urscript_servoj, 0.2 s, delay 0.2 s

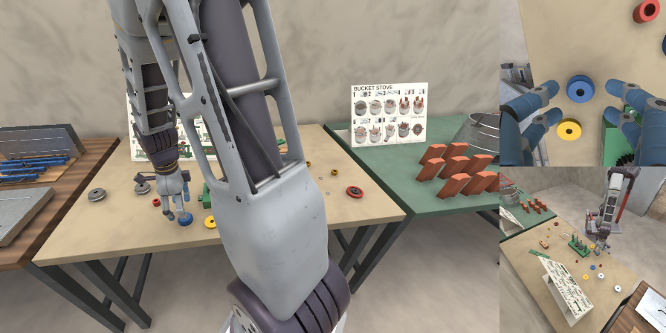R joints 14 19 130 0 31 33, 696 -99 62, 0 0 -100, 68 -73 0, 52, tips 19 -34 146, 18 34 147, -18 34 146, -18 -34 147. Torso joints 344. Head -56 37. Camera 283 118 530, 45 -66 -60, -82 -57 0
servoj([0.2453, 0.3249, 2.2671, -0.0073, 0.5471, 0.5802])
rq_move(151)
set_thumb([0.019, -0.034, 0.146])
set_index([0.018, 0.034, 0.147])
set_middle([-0.018, 0.034, 0.146])
set_ring([-0.018, -0.034, 0.147])
set_torso([0.344])
set_head([-0.9687, 0.6456])

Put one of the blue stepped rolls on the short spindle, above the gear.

servoj([0.2503, 0.3286, 2.2789, -0.0084, 0.5321, 0.5849])
rq_move(150)
set_middle([-0.018, 0.033, 0.146])
set_head([-0.9663, 0.6462])
